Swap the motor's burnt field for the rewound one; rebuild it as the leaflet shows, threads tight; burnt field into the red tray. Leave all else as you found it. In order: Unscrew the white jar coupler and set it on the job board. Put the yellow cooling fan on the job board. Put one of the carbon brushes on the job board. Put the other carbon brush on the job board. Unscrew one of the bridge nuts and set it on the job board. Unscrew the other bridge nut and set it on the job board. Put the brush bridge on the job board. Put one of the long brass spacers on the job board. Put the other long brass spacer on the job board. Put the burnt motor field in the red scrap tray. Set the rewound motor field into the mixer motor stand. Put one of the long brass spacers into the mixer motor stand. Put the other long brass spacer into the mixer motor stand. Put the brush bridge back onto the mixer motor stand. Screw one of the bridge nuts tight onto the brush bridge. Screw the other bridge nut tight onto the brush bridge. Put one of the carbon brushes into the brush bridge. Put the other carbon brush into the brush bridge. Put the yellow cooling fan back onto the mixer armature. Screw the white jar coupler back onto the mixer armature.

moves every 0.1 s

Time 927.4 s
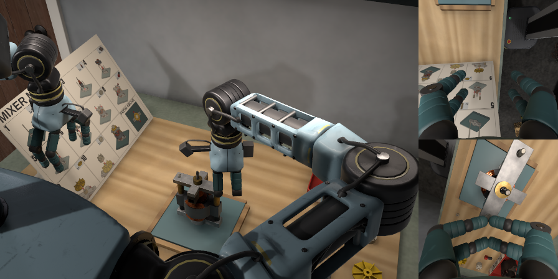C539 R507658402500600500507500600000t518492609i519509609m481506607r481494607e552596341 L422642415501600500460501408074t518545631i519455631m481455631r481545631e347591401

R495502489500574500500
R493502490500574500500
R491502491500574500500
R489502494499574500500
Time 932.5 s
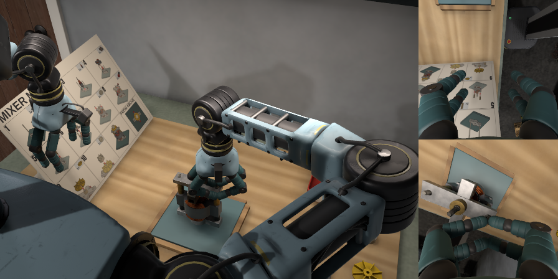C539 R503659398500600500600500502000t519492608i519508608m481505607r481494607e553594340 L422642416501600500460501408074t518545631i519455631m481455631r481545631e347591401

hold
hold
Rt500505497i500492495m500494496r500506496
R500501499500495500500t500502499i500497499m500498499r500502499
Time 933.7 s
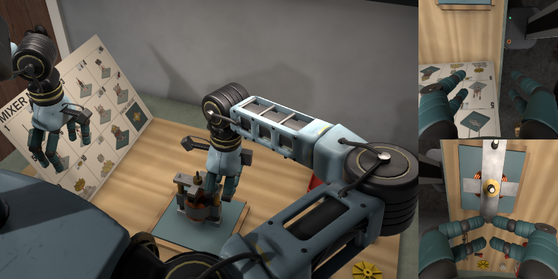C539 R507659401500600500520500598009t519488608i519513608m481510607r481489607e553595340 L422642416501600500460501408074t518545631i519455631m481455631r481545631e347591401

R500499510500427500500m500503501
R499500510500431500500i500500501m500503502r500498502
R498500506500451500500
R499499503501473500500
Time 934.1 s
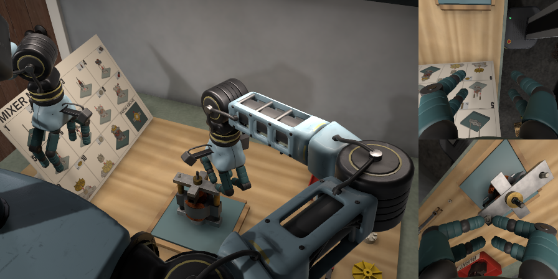C539 R506659405500600499452500588010t519488608i519513609m481512609r481488608e551596343 L422642416501600500460501408074t518545631i519455631m481455631r481545631e347591401

R499499500
Rt500499501
R500500499500500500500
hold
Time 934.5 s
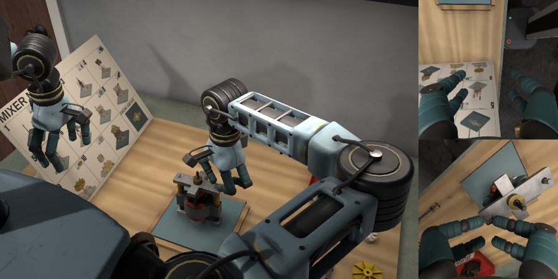C539 R506659405500600500447500585010t519487609i519513609m481513609r481487609e551597343 L422642415501600500460501408074t518545631i519455631m481455631r481545631e347591401

hold
Rt500505500i500495500m500495500r500505500
hold
Rt500503500i500495500m500495500
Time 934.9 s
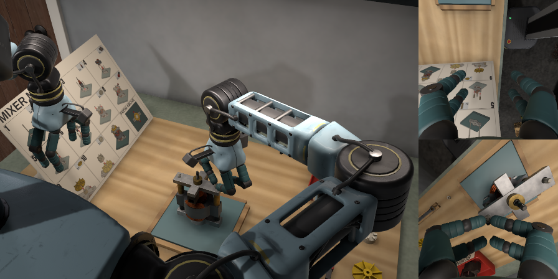C539 R506659405500600500448500585005t519489610i519511610m481510609r481490609e551597343 L422642416501600500460501408074t518545631i519455631m481455631r481545631e347591401

Rt500499499i500500499m500495500r500505500
Rt500502498i500497498m500499499r500501499
Rt500504497i500495496m500497497r500503497
R501499496500513500500e499496501
R502499493500535500500r500502498
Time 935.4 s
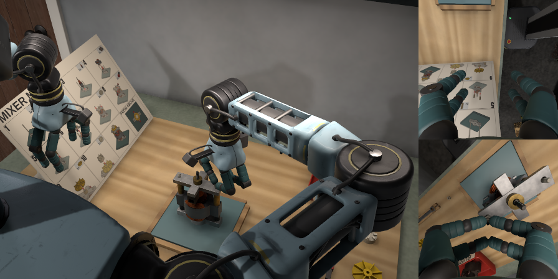C539 R506659405500600500448500586003t519490608i519509609m481507608r481493608e551596343 L422642416501600500460501408074t518545631i519455631m481455631r481545631e347591401

R502500490500555500500t500502500i500497499
R501501488500567500500
R499501487500571500500
R496501488500572499500
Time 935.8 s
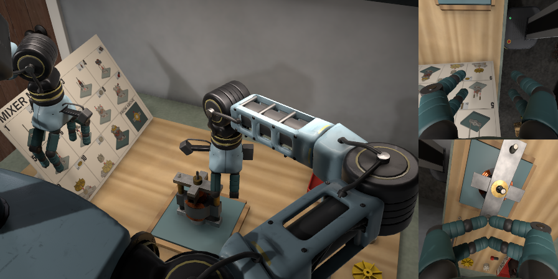C539 R507659401500600500518500598001t519491608i519508608m481506608r481493607e553596340 L422642415501600500460501408074t518545631i519455631m481455631r481545631e347591401

R494501489500572500500e501497498
R492501490500572500500t500503498i500495497m500497498r500503498
R490501492500573500500
R489501494499573500500
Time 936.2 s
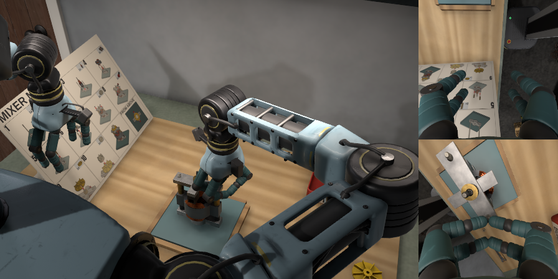C539 R505659398500600500585500552001t519491608i519508608m481506607r481494607e553595339 L422642415501600500460501408074t518545631i519455631m481455631r481545631e347591401

R490501496499560500500t500504498i500494497m500496497r500504497
R494501497500537500500
R497501498500517500500i500493496m500495497r500505497
Rt500505497i500492495m500494496r500506496
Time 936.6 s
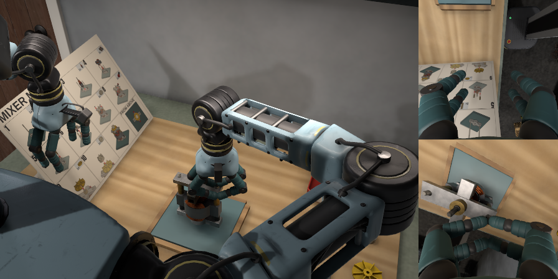C539 R502659398500600500600500501001t519492608i519508608m481506607r481494607e553595340 L422642416501600500460501408074t518545631i519455631m481455631r481545631e347591401

hold
Rt500506496i500491494m500493495r500507495
Rt500505497i500493495m500495496r500505496
Rt500502499i500498499m500498499r500502499
R500501499500495500500t500499500i500501500m500501500r500499500
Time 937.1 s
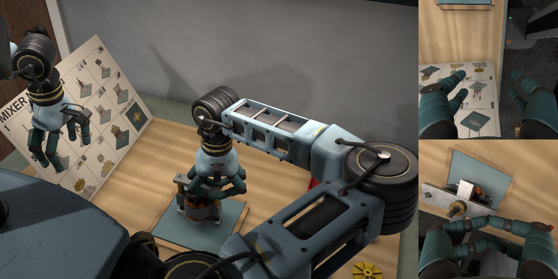C539 R502659398500600500600500500001t519492608i519508608m481506607r481494607e553595340 L422642416501600500460501408074t518545631i519455631m481455631r481545631e347591401

R504501500500475500500t500496500i500503500m500503500r500497500
R507501501500453500500i500504500m500504500r500496500e501498498
R509501503500437500500
R509500505500431500500
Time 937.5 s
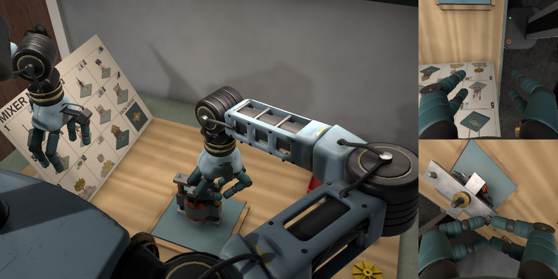C539 R504659398500600500591500541008t519488608i519512608m481509608r481491607e553595340 L422642416501600500460500408074t518545631i519455631m481455631r481545631e347591401

R508499506500429500500
R507499508500428500500m500502500r500498500
R505499509500427499500r500498501
R502500510500427499500i500500501m500502501r500498501e495501508
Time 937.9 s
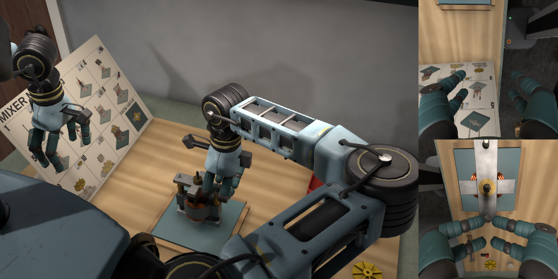C539 R507659401500600500531500595009t519488608i519513608m481511608r481489608e553596340 L422642416501600500460501408074t518545631i519455631m481455631r481545631e347591401

R500500510500427500500t500499501e494499509
R498500510500431500500m500501501r500499501
R498500506500451500500
hold
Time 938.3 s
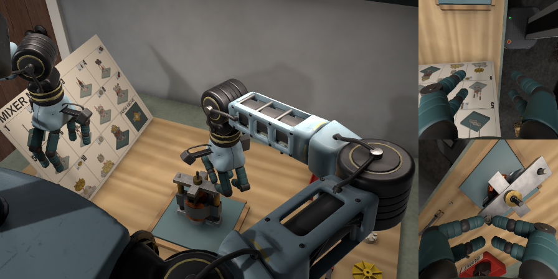C539 R507659404500600500455501590010t519487609i519513609m481512609r481488609e551596343 L422642416501600500460501408074t518545631i519455631m481455631r481545631e347591401

R499499500501490500500
hold
hold
hold
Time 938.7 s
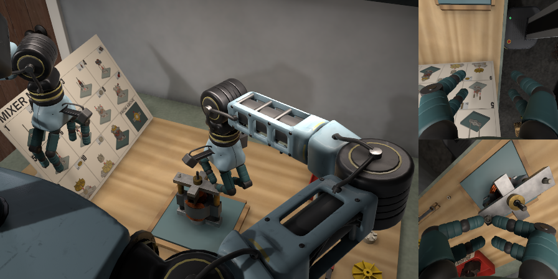C539 R506659405500600500448500585010t519487609i519513609m481512609r481488609e551596343 L422642416501600500460501408074t518545631i519455631m481455631r481545631e347591401

Rt500505500i500495500m500495500r500505500
hold
Rt500505500i500495500r500505500
Rt500499499i500500499m500495500r500505500
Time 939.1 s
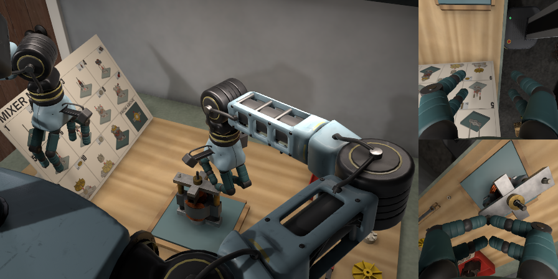C539 R506659405500600500448500585004t519490610i519510610m481508609r481492609e551596343 L422642415501600500460501408074t518545631i519455631m481455631r481545631e347591401

Rt500502498i500497498m500499499r500501499
Rt500504497i500495496m500497497r500502497
R501500497500513500500t500504498m500498497r500502497
R502500493500535500500i500496498
R502501490500556500500
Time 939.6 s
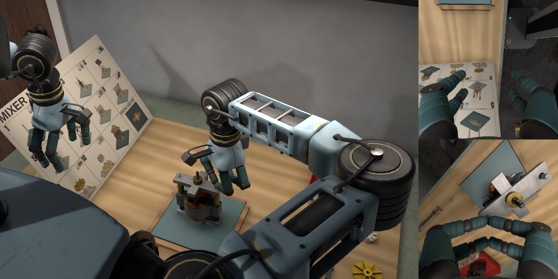C539 R507659404500600500460500592001t519491608i519508608m481506607r481493607e551596342 L422642416501600500460501408074t518545631i519455631m481455631r481545631e347591401

R501501488500567500500
R499501487500571500500e503497495
R497501488500573500500
R494501489499573500500
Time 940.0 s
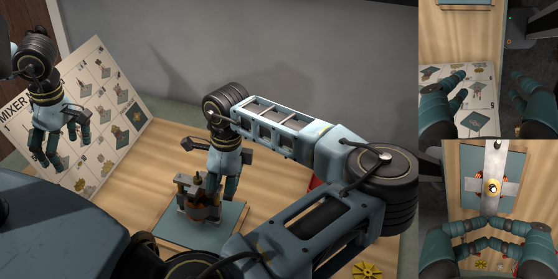C539 R507659401500600500538500593001t519491608i519508608m481506607r481493607e553595340 L422642415501600500460501408074t518545631i519455631m481455631r481545631e347591401

R492501490499573500500
R491501492500573500500
R489501493500573500500t500503499i500495498m500497498r500503498e497498504
R490501495500560500500
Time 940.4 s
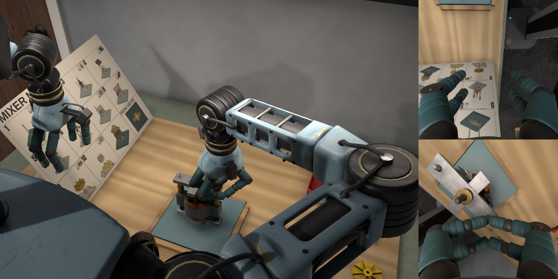C539 R504659398500600500594500533001t519491608i519508608m481506607r481493607e553595340 L422642415501600500460501408074t518545631i519455631m481455631r481545631e347591401

R494501497500538500500t500504498i500494496m500496497r500505497
R497501498i500493496m500495497
Rt500505497i500492495m500494496r500506496
hold
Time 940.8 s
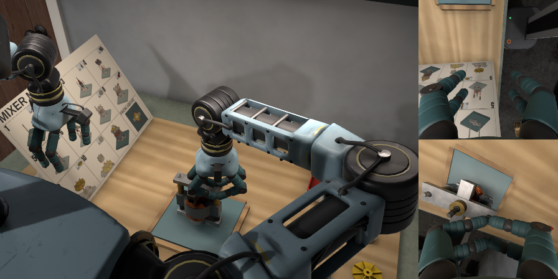C539 R502659398500600500600500501001t519492609i519508608m481506607r481494607e553594340 L422642416501600500460501408074t518545631i519455631m481455631r481545631e347591401

Rt500506496i500491494m500493495r500507495
Rt500504497i500493495m500495496r500505496
Rt500501499i500498499m500498499r500502499
R500501498499496500500t500499500i500501500m500501500r500499500
R504501499499476500500t500497500i500504500m500503500r500497500
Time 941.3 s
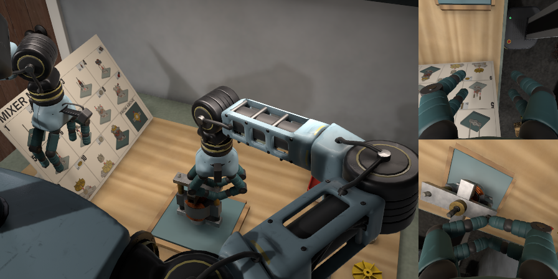C539 R503659398500600500600500504001t519491608i519509608m481507608r481493608e553594340 L422642416501600500460501408074t518545631i519455631m481455631r481545631e347591401

R507501500500454500500t500496500m500504499r500496499
R509501503500438500500i500504501m500503500r500497500
R510500505500431500500t500498500m500502500r500498500
R508500507500429500500e498500503
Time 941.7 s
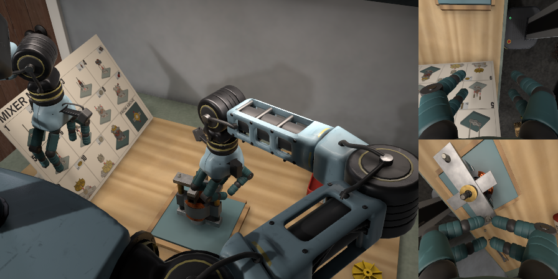C539 R505659399500600500581500559009t519488608i519513608m481510607r481490607e553596340 L422642416501600500460501408074t518545631i519455631m481455631r481545631e347591401

R507500508500428500500m500502501r500498501e498499503
R504499509500427500500e496500506
R502499510500427500500m500502501r500498501e496500506
R500499510500427500500m500502501r500498501
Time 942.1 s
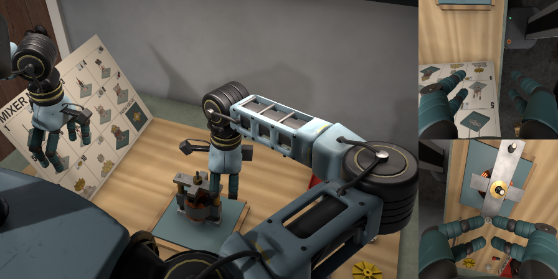C539 R507659402500600499499501600010t519487608i519513609m481512608r481488608e552595341 L422642416501600500460501408074t518545631i519455631m481455631r481545631e347591401

R498500509501431500500t500500501
R498500506501451500500m500501501
hold
R500499500500490500500
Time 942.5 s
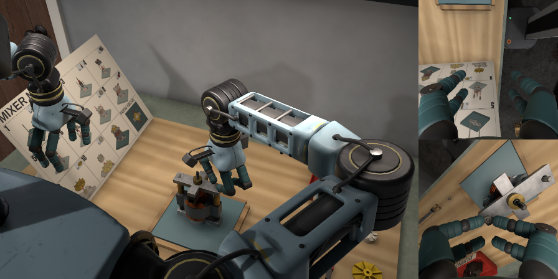C539 R506660405500600500449500586010t519487609i519513609m481513609r481487609e551596343 L422642416501600500460501408074t518545631i519455631m481455631r481545631e347591401

hold
hold
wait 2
Rt500505499i500495500m500495500r500504500
hold
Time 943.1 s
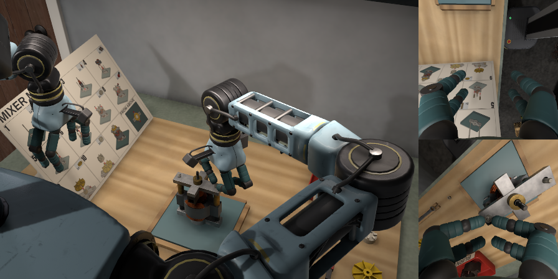C539 R506659405500600500448500585006t519490609i519511609m481511609r481489609e551596343 L422642416501600500460501408074t518545631i519455631m481455631r481545631e347591401

Rt500505500m500495500r500505500
Rt500499500i500501500m500495500r500505500
Rm500495500r500505500
Rt500501499i500498499m500499499r500501499
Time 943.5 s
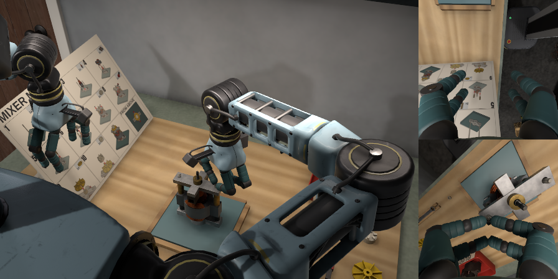C539 R506659405500600500448500585005t519490609i519511609m481506610r481493609e551596343 L422642416501600500460501408074t518545631i519455631m481455631r481545631e347591401

Rt500504498i500495497m500497497r500502497
Ri500495498
R500500497500513500500t500503499
R501501494500535499500
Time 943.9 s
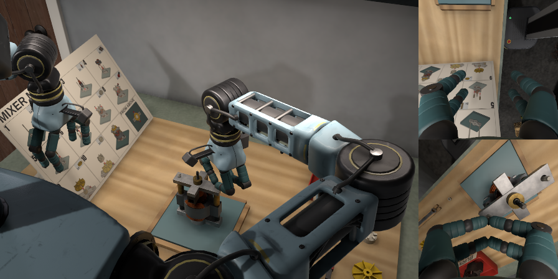C539 R507659404500600500455500589001t519492608i519509608m481506608r481493608e551596343 L422642415501600500460501408074t518545631i519455631m481455631r481545631e347591401

R502501491500555499500t500503499i500496498m500497498r500503498
R501501489500567499500m500496497r500504498e504498494
R499501488500572500500t500504498i500495497r500504497e504497494
R496501488500573500500
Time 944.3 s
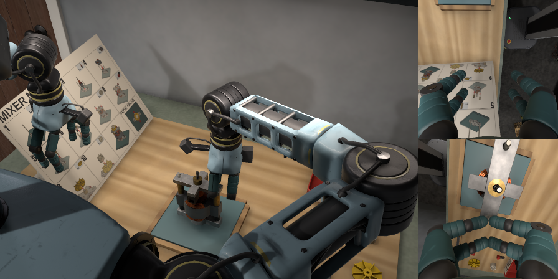C539 R507659401500600500528500596001t519492608i519509608m481506608r481494607e552595341 L422642415501600500460501408074t518545631i519455631m481455631r481545631e347591401

R494501489500573500500t500505497i500494496m500495496r500505496
R492501491500573500500
R490501492500573500500i500492495m500494495r500506496
R489501494500573500500e497498504
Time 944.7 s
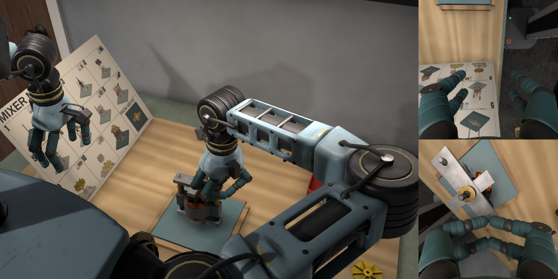C539 R504659398500600500590500543001t519492608i519509608m481505607r481494607e553595340 L422642415501600500460501408074t518545631i519455631m481455631r481545631e347591401

R491501496499561500500t500506496i500491494m500493495r500507495
R494501498499538500500
Rt500507495i500490493m500492494r500508494
R499501499500506500500
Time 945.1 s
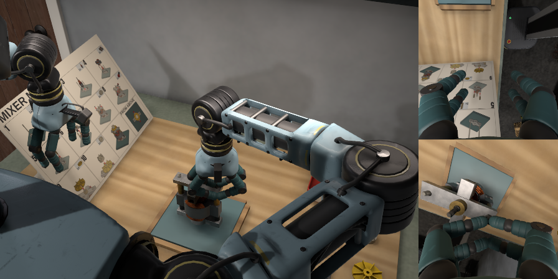C539 R502659398500600500600500502000t519492608i519509608m481505607r481494607e553594340 L422642415501600500460501408074t518545631i519455631m481455631r481545631e347591401

hold
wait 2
Rt500505496i500492495m500494495r500506496
R501501499500496500500t500502499i500497499m500498499r500502499
R504501500500476500500t500499500i500501500m500501500r500499500
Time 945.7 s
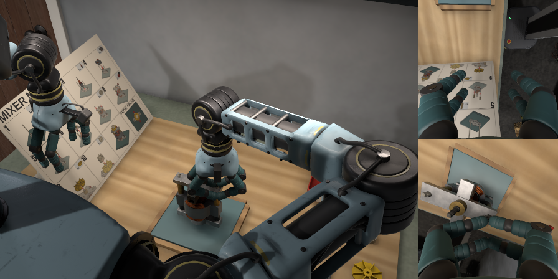C539 R502659398500600500600500502001t519492608i519509608m481506607r481494607e553594340 L422642415501600500460501408074t518545631i519455631m481455631r481545631e347591401

R507501501500454500500t500497500i500504500m500503500r500497500
R509501503499438500500t500496500m500504499r500496499
R510501505500431500500i500504500
R508500506500429500500t500497500r500498500e498500503
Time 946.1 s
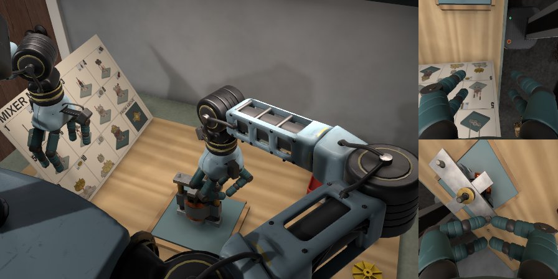C539 R505659398500600500587500550007t519489608i519512608m481509607r481491607e553596340 L422642416501600500460501408074t518545631i519455631m481455631r481545631e347591401

R507500507500428500500i500500501e498499503
R504500509500427499500i500499500e496499506
R502500510500427500500m500502501r500499501e496501506
R500499510500427500500i500500501r500498501e495500507
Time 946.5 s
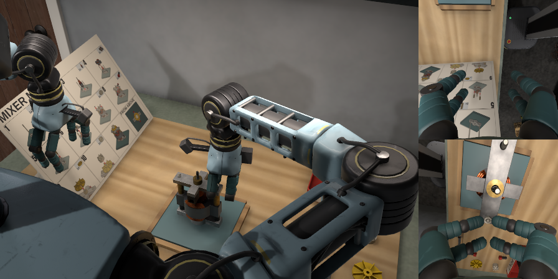C539 R507660402500600500510500599010t519487608i519512608m481510607r481490607e552595341 L422642415501600500460501408074t518545631i519455631m481455631r481545631e347591401

R498499510500431500500t500500501m500502502r500498502
R498499507501451500500
R499499503501474500500m500501501r500498501
hold
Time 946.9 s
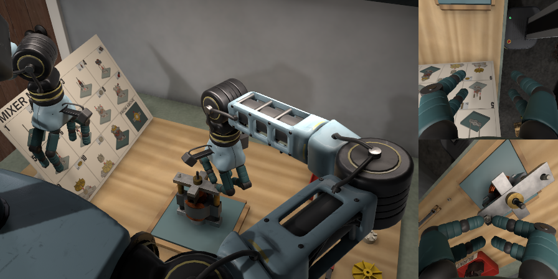C539 R506659405500600500450500587010t519487609i519513609m481512609r481488609e551596343 L422642416501600500460500408074t518545631i519455631m481455631r481545631e347591401

Rm500501500
hold
R500500499500500500500
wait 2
Rt500505500i500495500m500495500r500505500
hold
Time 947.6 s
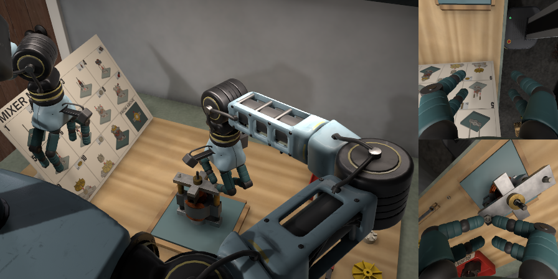C539 R506660405500600500448500586010t519487609i519513609m481513609r481487609e551596343 L422642416501600500460501408074t518545631i519455631m481455631r481545631e347591401

Rt500505500i500495500r500505500
Rt500499499i500500499m500495500r500505500
Rt500498499m500495500r500505500
Rt500504498i500495496m500497498r500503498
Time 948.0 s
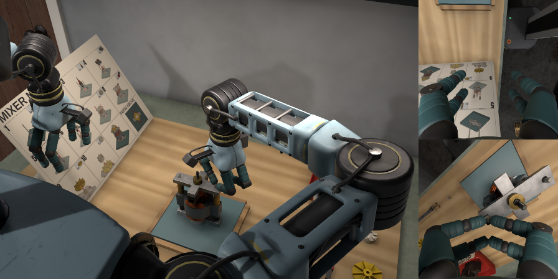C539 R507659405500600500448500586005t519489609i519511610m481507609r481493609e551596343 L422642415501600500460501408074t518545631i519455631m481455631r481545631e347591401

R500500497500512500500t500505498m500498497r500502497
R501499493500535500500
R502500490500555500500i500497499
R501501488500567500500
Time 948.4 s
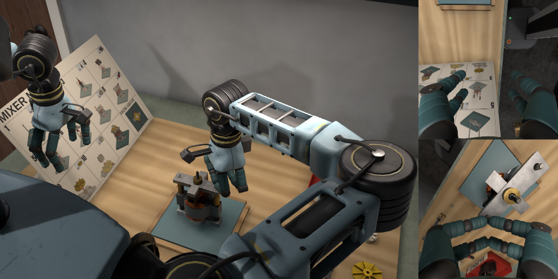C539 R507659403500600500477500597001t519491608i519508608m481506608r481493608e552596342 L422642415501600500460501408074t518545631i519455631m481455631r481545631e347591401

R499501487500571500500r500502498
R496501488500572500500i500496498m500497498r500503498e502497497
R494501489500573500500
R492501490499573500500t500504497i500494497m500496497r500504497
